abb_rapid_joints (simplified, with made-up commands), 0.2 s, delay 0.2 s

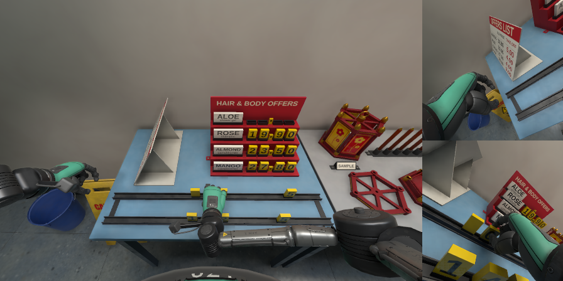R joints 37 21 -99 94 -29 -83 108, 387 4 43, 44 -3 -90, 89 -7 44, 0, tips 18 53 117, 22 73 127, 5 36 72, -10 40 66, -22 39 59. L joints 58 102 -91 128 39 -33 55, 346 378 186, 0 0 -100, -100 0 0, 5, tips 15 -39 124, 21 -82 125, 6 -37 72, -10 -40 66, -22 -39 60. Torso joints 428. Base. Head 0 46. Camera 82 0 669, 69 0 -72, 0 -100 0
T_ROB_R: MoveAbsJ [36.9,20.9,-99.5,93.5,-29.1,-82.7,108.3], v10, fine, tool0;
T_ROB_R: g_MoveTo 0.0;
T_ROB_R: Set_thumb [18.1,53.2,117.1];
T_ROB_R: Set_index [21.7,73.5,126.5];
T_ROB_R: Set_middle [5.4,35.8,72.1];
T_ROB_R: Set_ring [-9.9,40.3,65.8];
T_ROB_R: Set_little [-21.7,39.1,59.4];
T_ROB_L: MoveAbsJ [58.2,101.6,-91.2,128.2,39.2,-32.8,55.1], v10, fine, tool0;
T_ROB_L: g_MoveTo 5.5;
T_ROB_L: Set_thumb [14.9,-38.6,124.4];
T_ROB_L: Set_index [20.9,-81.5,125.5];
T_ROB_L: Set_middle [5.6,-36.5,72.3];
T_ROB_L: Set_ring [-9.8,-40.3,66.1];
T_ROB_L: Set_little [-21.6,-39.0,59.8];
Set_torso [428.2];
Set_base [0.0,0.0,0.0];
Set_head [0.0,45.8];

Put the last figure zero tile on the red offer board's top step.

T_ROB_R: MoveAbsJ [37.0,21.2,-99.3,94.7,-28.9,-83.2,107.8], v30, fine, tool0;
T_ROB_R: Set_thumb [19.5,63.3,111.0];
T_ROB_R: Set_index [21.2,65.0,125.4];
T_ROB_R: Set_ring [-9.9,40.3,65.4];
T_ROB_R: Set_little [-21.4,39.4,59.3];
T_ROB_L: g_MoveTo 4.9;
T_ROB_L: Set_thumb [14.8,-39.3,123.6];
T_ROB_L: Set_index [21.2,-82.0,125.6];
T_ROB_L: Set_middle [5.6,-36.6,72.3];
T_ROB_L: Set_ring [-9.9,-40.9,65.3];
T_ROB_L: Set_little [-21.4,-39.0,59.9];
Set_base [0.1,0.0,0.0];
